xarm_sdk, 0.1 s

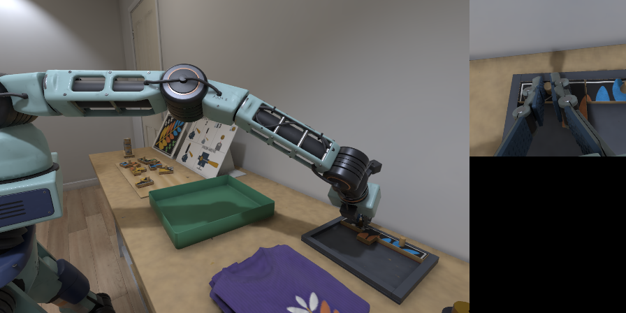R 759 -382 50, 71 13 -69, 19 -98 0, 11. Base. Camera 137 -634 385, 57 78 -27, 81 -59 0
arm.set_servo_cartesian([758.9, -381.7, 50.0, 179.6, -46.3, 11.2])
arm.set_gripper_position(66)
base.move(0.0, 0.0, 0.0)

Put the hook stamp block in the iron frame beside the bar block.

arm.set_servo_cartesian([758.9, -381.7, 50.0, 180.3, -46.2, 10.7])
arm.set_gripper_position(147)
base.move(0.0, -0.1, 0.0)
